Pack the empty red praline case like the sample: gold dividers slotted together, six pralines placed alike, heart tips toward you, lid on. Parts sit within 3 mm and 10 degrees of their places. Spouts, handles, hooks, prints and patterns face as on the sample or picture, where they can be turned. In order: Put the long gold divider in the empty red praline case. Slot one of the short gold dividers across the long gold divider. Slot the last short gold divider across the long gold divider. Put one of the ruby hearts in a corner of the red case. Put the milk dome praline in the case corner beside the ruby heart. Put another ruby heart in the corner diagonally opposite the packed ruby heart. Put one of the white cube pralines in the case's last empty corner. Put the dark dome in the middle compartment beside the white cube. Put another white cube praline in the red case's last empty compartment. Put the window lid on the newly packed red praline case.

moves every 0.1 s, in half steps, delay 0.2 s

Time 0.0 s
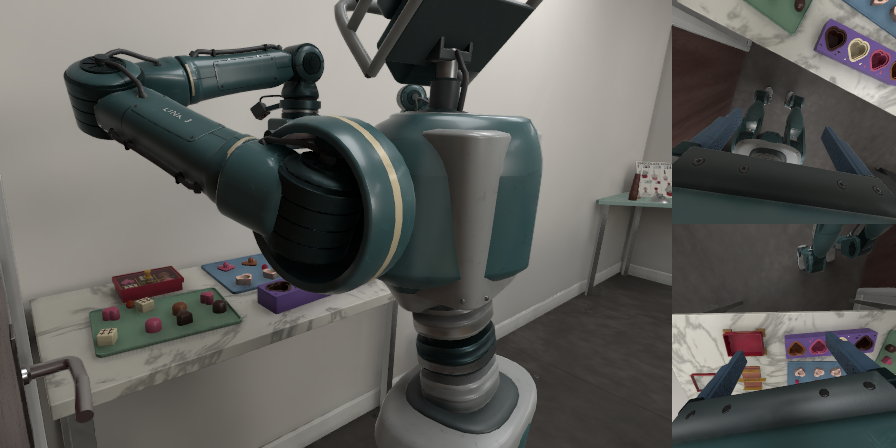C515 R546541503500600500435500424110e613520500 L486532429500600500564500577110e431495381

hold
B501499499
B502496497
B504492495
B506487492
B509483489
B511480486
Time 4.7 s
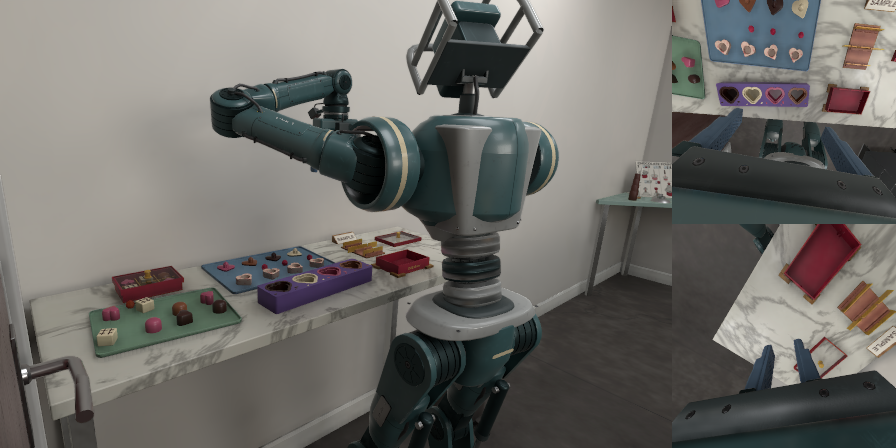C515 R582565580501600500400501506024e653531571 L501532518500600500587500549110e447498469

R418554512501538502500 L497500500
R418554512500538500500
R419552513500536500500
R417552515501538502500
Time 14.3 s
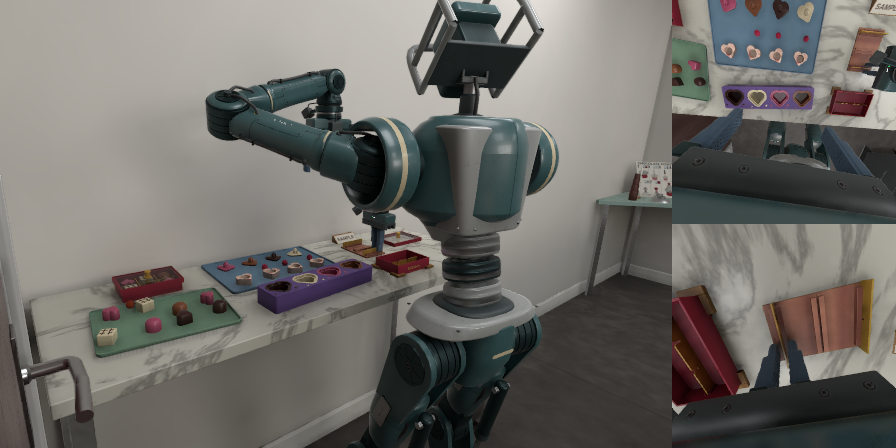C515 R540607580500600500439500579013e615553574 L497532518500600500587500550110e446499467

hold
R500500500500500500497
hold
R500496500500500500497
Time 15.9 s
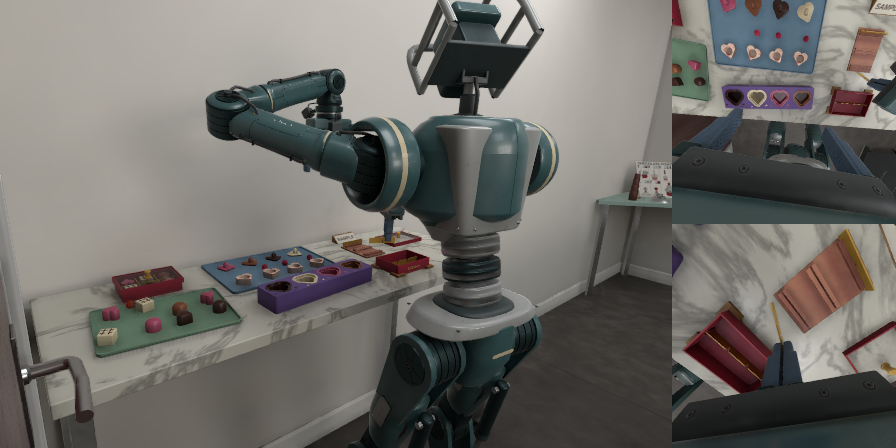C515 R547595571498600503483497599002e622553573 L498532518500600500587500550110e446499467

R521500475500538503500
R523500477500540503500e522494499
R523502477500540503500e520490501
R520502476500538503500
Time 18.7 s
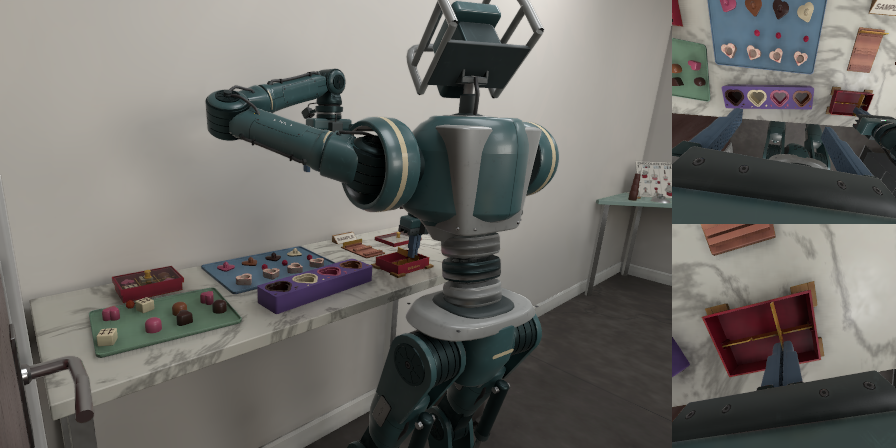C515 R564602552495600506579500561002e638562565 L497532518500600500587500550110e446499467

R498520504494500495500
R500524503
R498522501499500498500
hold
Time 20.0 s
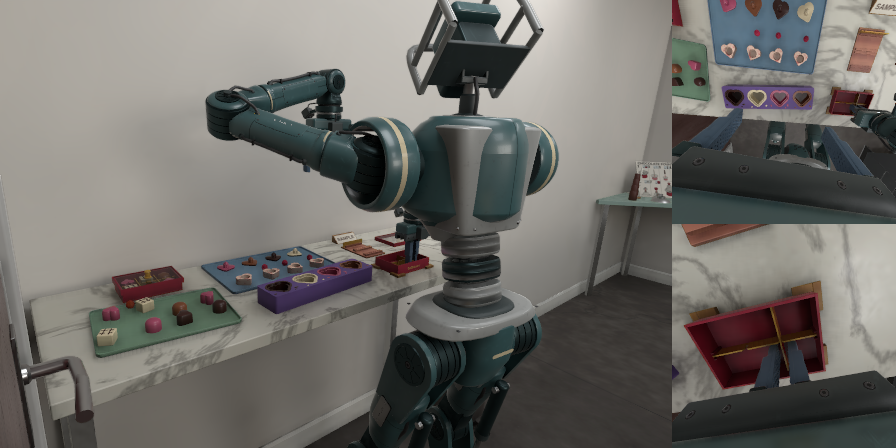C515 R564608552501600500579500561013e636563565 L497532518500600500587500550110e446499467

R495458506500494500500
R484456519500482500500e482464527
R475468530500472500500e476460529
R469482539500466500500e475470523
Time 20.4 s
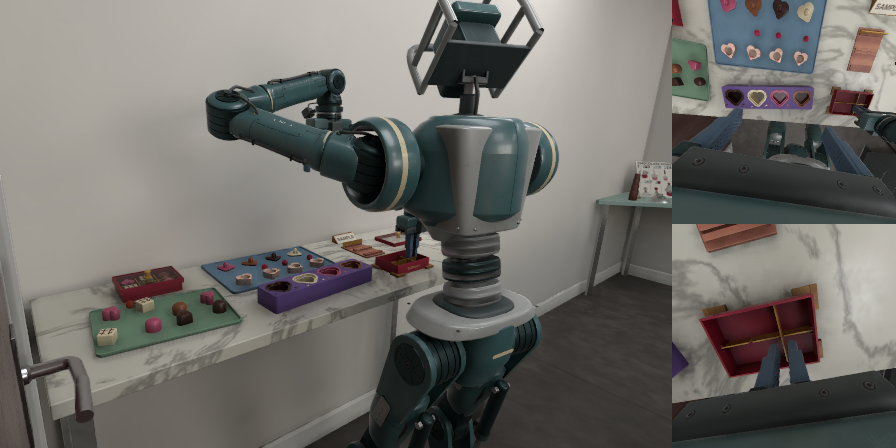C515 R563601553501600500577500564013e635562566 L498532518500600500587500550110e446499467

R466494539500462500500
R466496542500460500500
R464496543500460500500
R464496543501462502500
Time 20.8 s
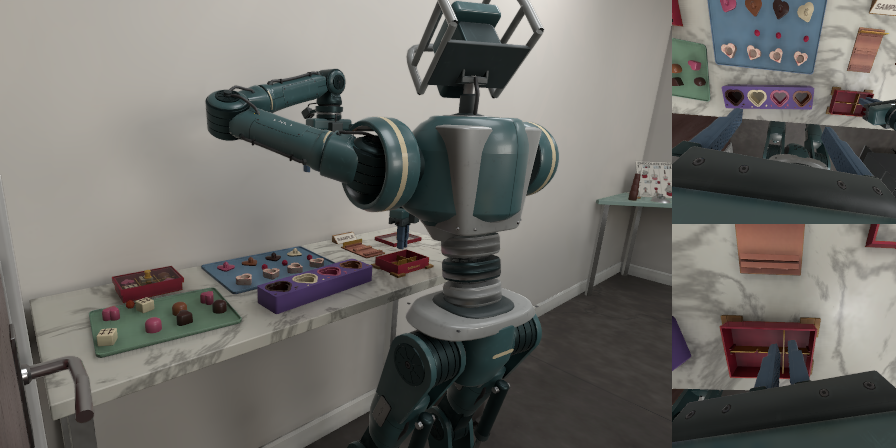C515 R556598561501600500557500582013e630555571 L497532518500600500587500550110e446499467

R464498543501460502500
R466500542500460500500
R465500540500460500500
R464498543501460502500
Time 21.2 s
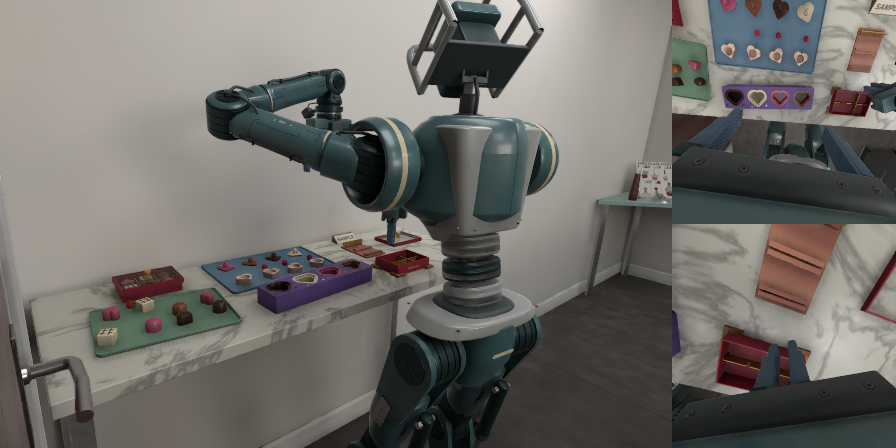C515 R549597570501600500531500595013e623552574 L498532518500600500587500550110e446499467

R464500543501460502500
R466500542501462502500
R466502542500462500500
R466504542500460500500
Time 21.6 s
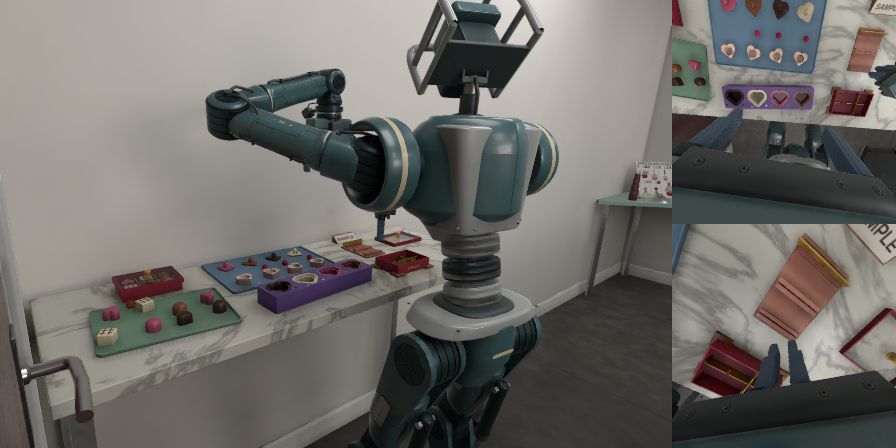C515 R541597580500600500502500600013e616549575 L498532518500600500587500550110e446499467

R464504543501460502500
R464504543501460502500
R466506542501462502500
R466508542500462500500
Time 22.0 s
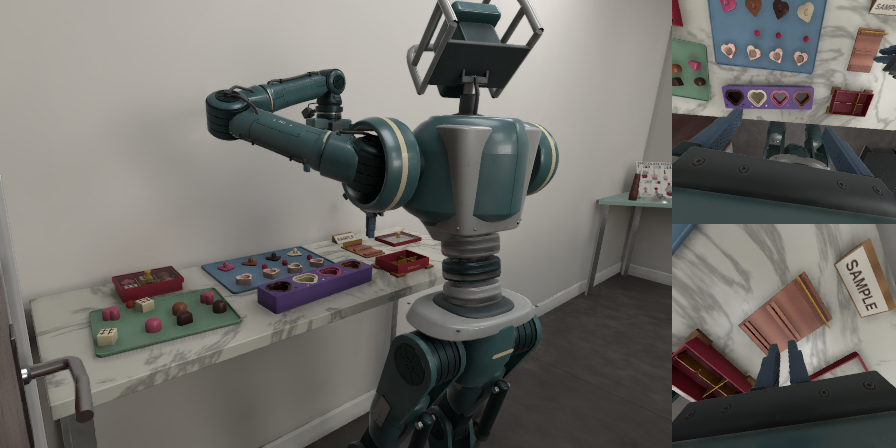C515 R533598589500600500472500596013e608546576 L497532518500600500587500550110e446499467

R468508538500464500500
R472506532501468502500
R479504525503476500500
R487502516503484500500
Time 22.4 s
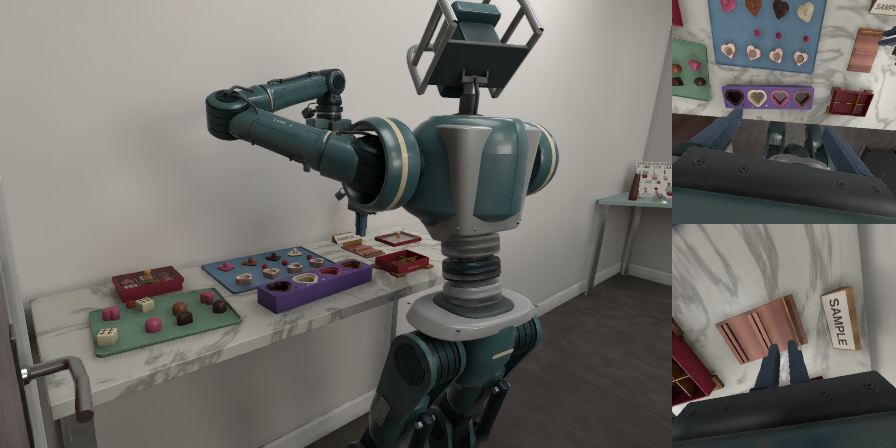C515 R526600597500600499447501585013e599543575 L497532518500600500587500550110e446499467

R494502509500492500500
R497502502
hold
hold
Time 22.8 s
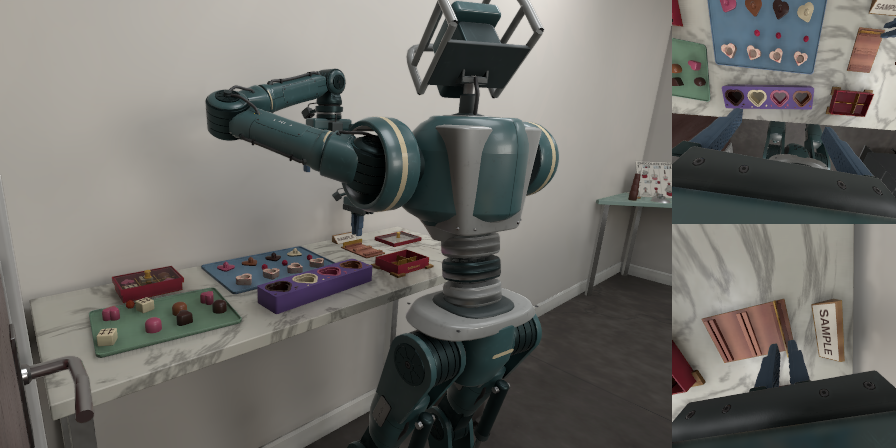C515 R524600600500600500439500579013e594542574 L498532518500600500587500550110e446499467

hold
R501508502
R501518502
R500526500
R499526498
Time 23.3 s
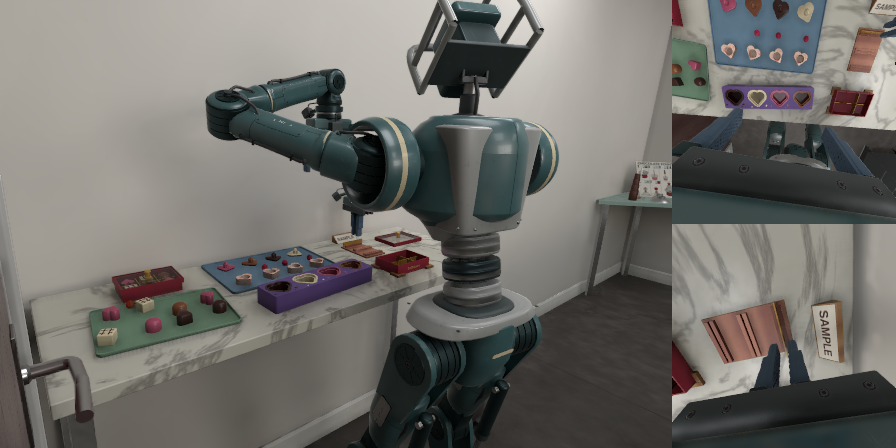C515 R524601600500600500439500579013e594542574 L498532518500600500587500550110e446499467

R499522498
R500514500
R500508500
hold
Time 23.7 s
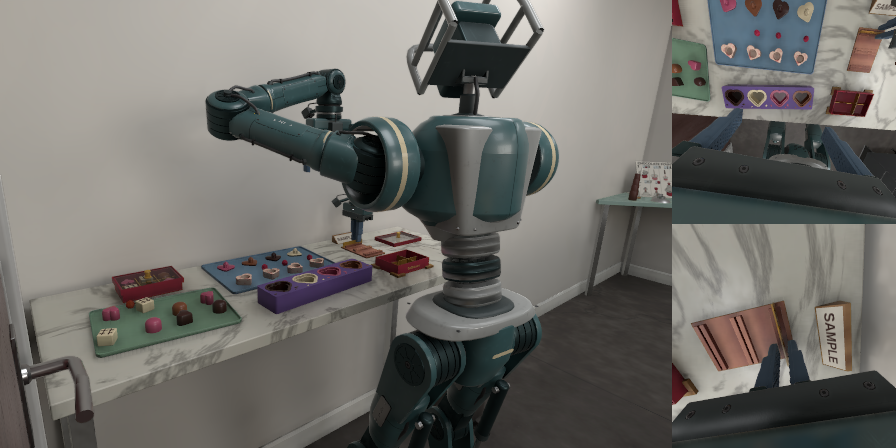C515 R524606600500600500439500579013e593545573 L497532518500600500587500550110e446499467

hold
R500500500500500500495
hold
hold
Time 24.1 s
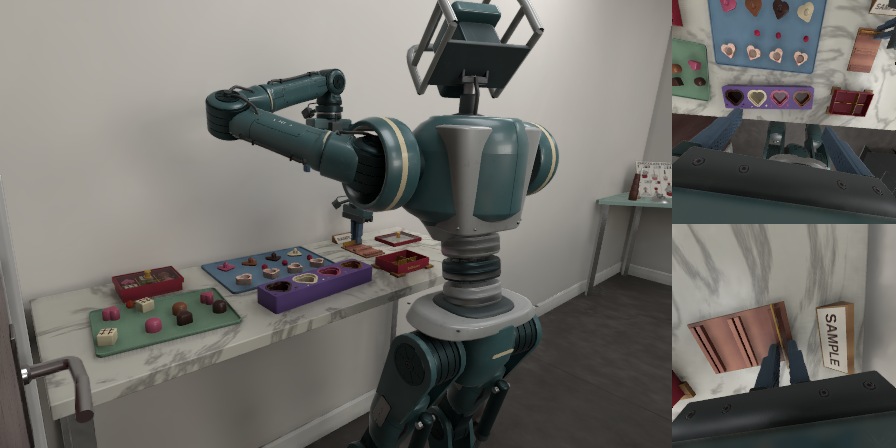C515 R524607600500600500439500579013e593545573 L497532518500600500587500550110e446499467

R500500500500500500497
hold
hold
R500496500
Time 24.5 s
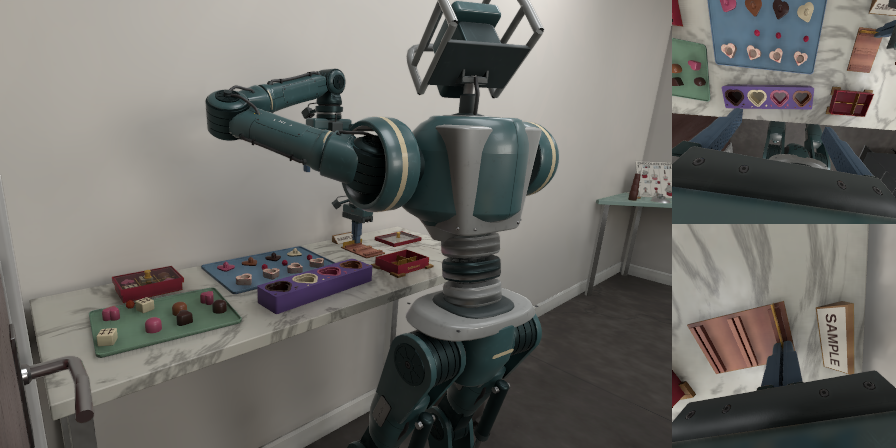C515 R524607600500600500439500579002e593545573 L498532518500600500587500550110e446499467

R500480500
R502462496
R508456484501512502500
R518458473501524502500
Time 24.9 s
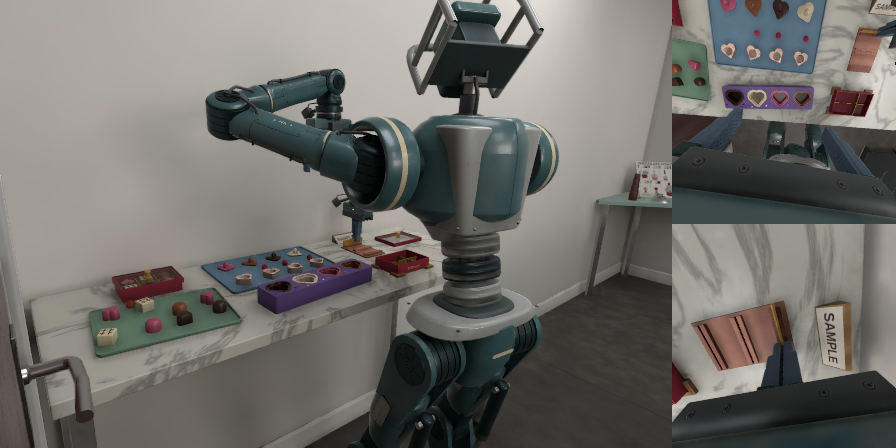C515 R524604600500600500439500579002e593544573 L497532518500600500587500550110e446499467

R524470461501532502500
R526484454500536500500
R527492451500538500500
R527492451500540503500
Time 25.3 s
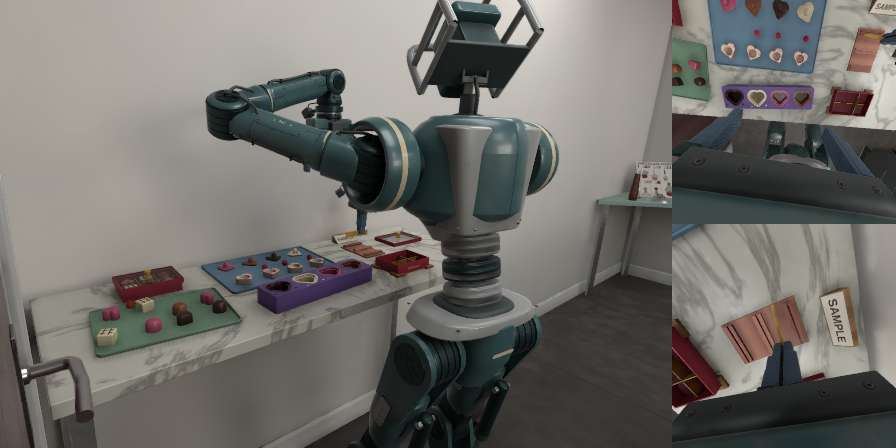C515 R527596594499600501454498589002e600543576 L498532518500600500587500550110e446499467

R528494453500540503500
R528496453500540500500e529520496
R527498451500540500500
R527498451500540503500
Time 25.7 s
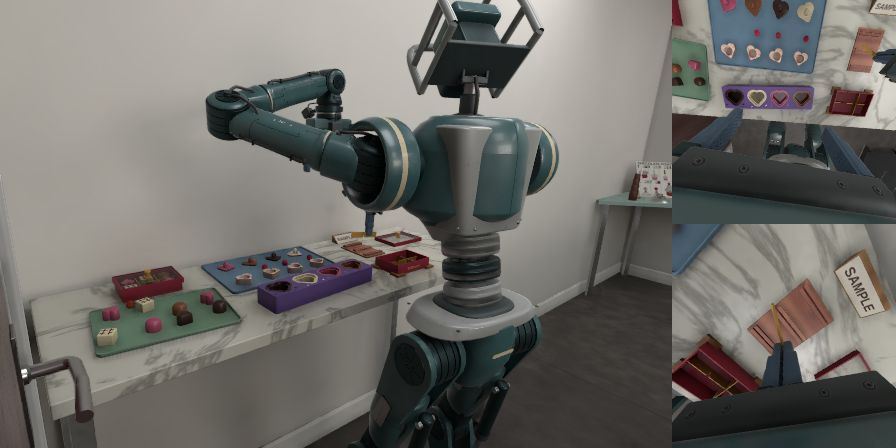C515 R533595583498600502482497598002e608545576 L498532518500600500587500550110e446499467

R527500451500540503500
R528500453501540502500
R525502453501538502500
R527502451500540503500
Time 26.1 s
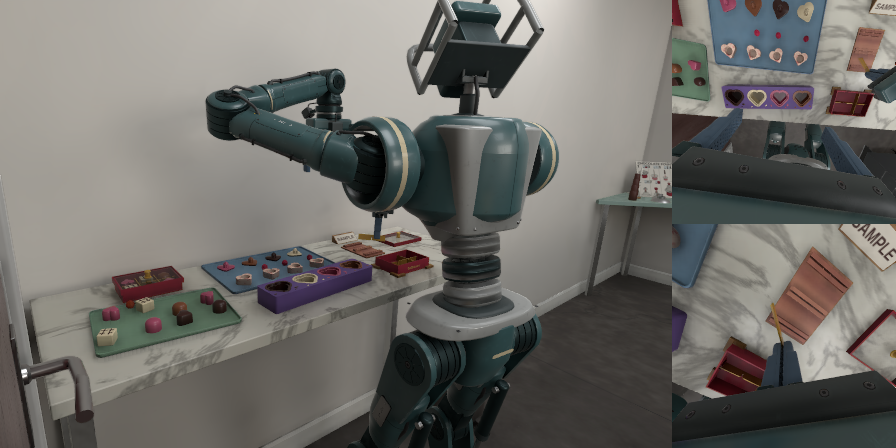C515 R539595573497600504512497599002e614549575 L498532518500600500587500550110e446499467

R528502453500540503500
R528504453500540503500
R527506451500538503500
R527508451500540503500e516502498
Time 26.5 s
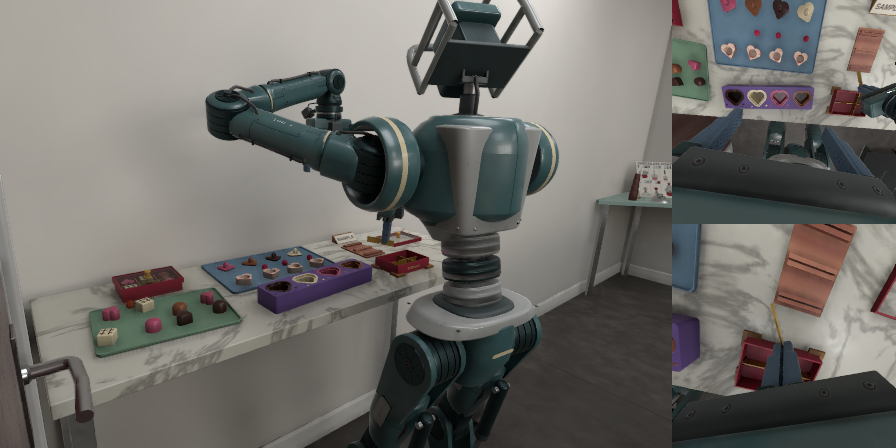C515 R545595562496600505541497591002e619553574 L498532518500600500587500550110e446499467

R525508453500540503500e514500500
R526508454498538504500
R524508458498532504500
R520506466500528503500e508506497
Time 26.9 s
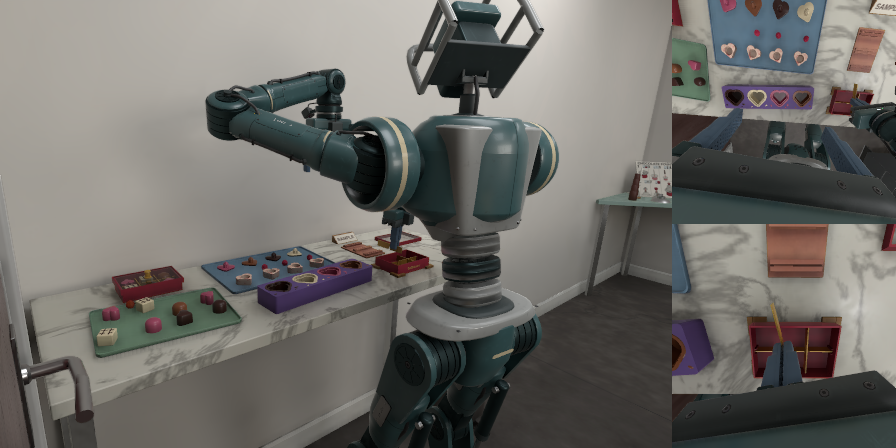C515 R550596552495600507565498576002e623555572 L497532518500600500587500550110e446499467

R513504476500520500500e503494505
R508502487500512500500e501490504
R503502493e502494503
hold
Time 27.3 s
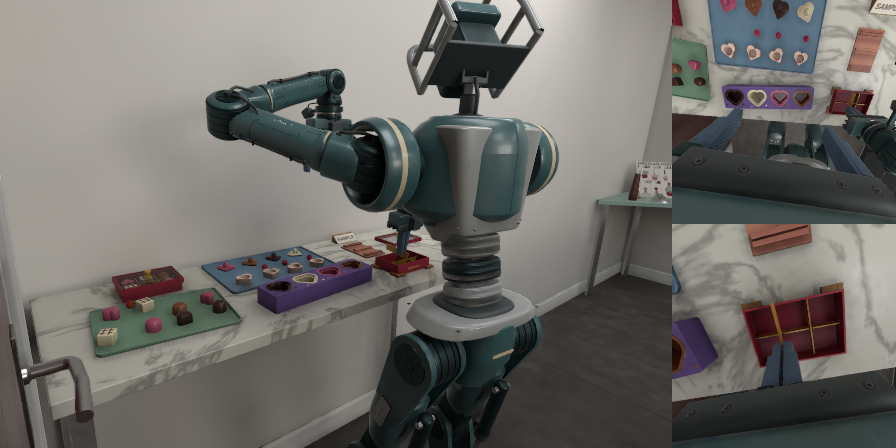C515 R554597546495600508578499562002e624556572 L497532518500600500587500550110e446499467

R500500500
hold
R500502500
R500510500498502501500
R500518500
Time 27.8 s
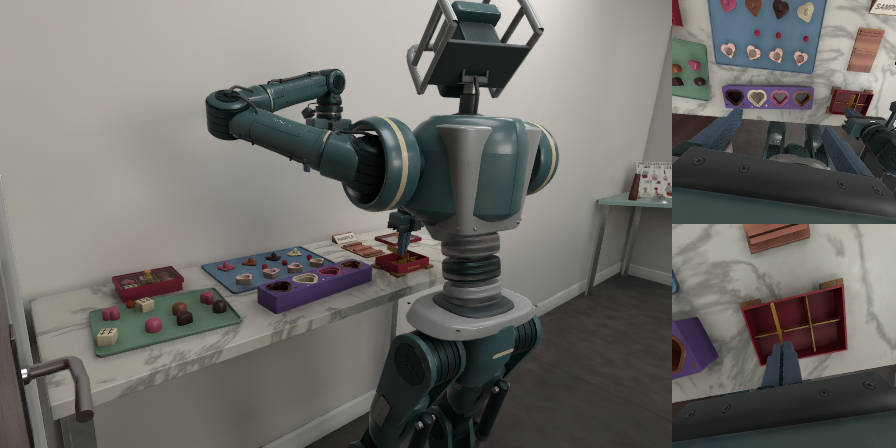C515 R554598545495600508579500562002e625556572 L497532518500600500587500550110e446499467

R502514499
R502506496
R504504495
R503506498
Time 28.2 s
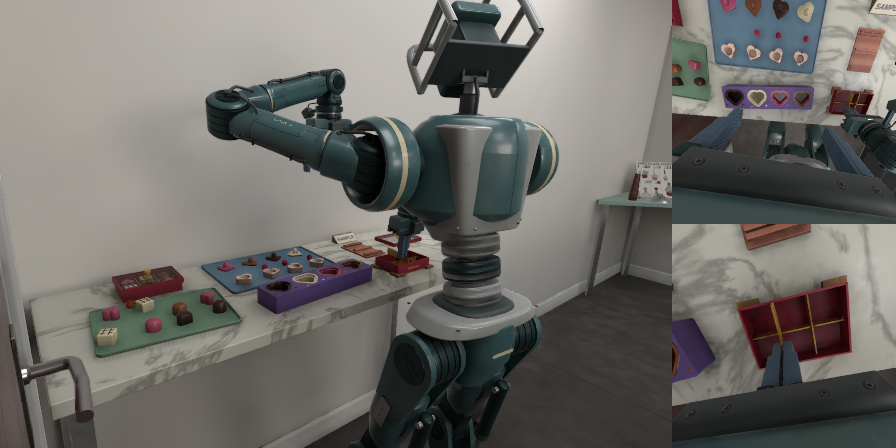C515 R555600545494600507579500561002e626557571 L498532518500600500587500550110e446499467

R500508500
R500508500
R498506501495500496500
R498506501490500493500
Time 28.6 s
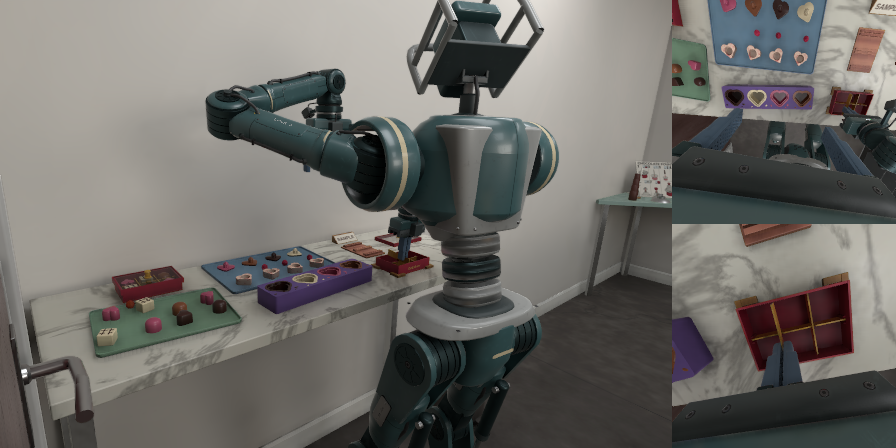C515 R555602544494600507579500561002e626557571 L498532518500600500587500550110e446499467

R498514504490500493500
R498520504493500493500
R498522501496500498500
R499520498
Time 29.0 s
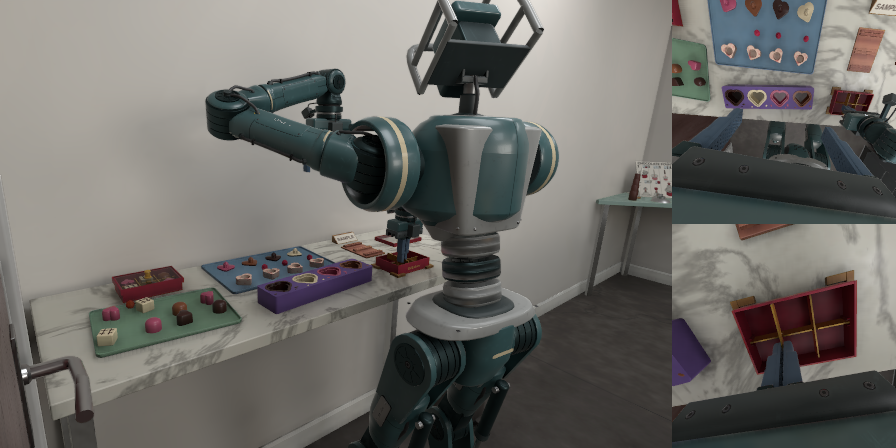C515 R555604545499600501579500561002e625558571 L497532518500600500587500550110e446499467

R500514500500500500500
hold
hold
R500502500500500500511 L487508495500498500460
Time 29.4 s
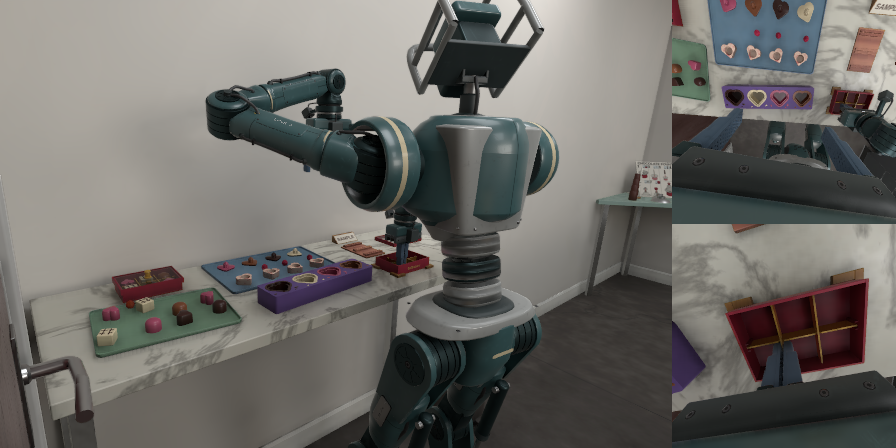C515 R554607545499600500579501561002e625559570 L498532518500600500587500550110e446499467

R500498500 L471516486500498500460
R500482500 L448530471500496500460
R502460503 L428542461500494500460
R514440512 L415550453500494500460
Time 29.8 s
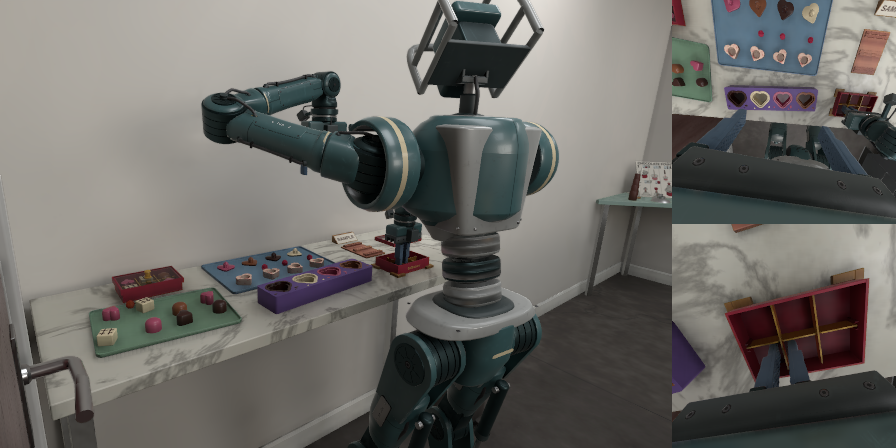C515 R555607545500600499579501561013e625559570 L493534516500600500586500550096e445501464

R530432525 L412550452500492500460
R554446545 L413550454498492501465
R576466562 L413550454498492501500
R586480569 L412550452498494501500
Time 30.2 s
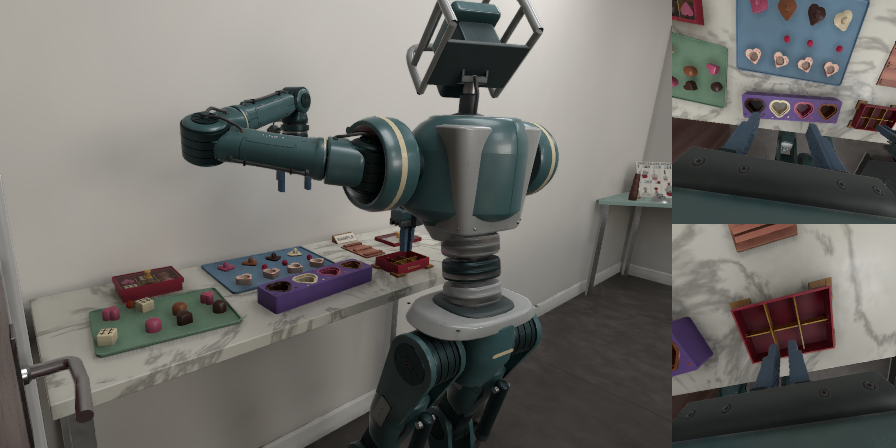C515 R559594549499600500579501561013e628554572 L475545506501600501583499555060e441510444

R586484569 L412550452501494502500
R584486570 L412550452501492502500
R587486573 L411550450498492501500
R585486572 L412550452498492501500
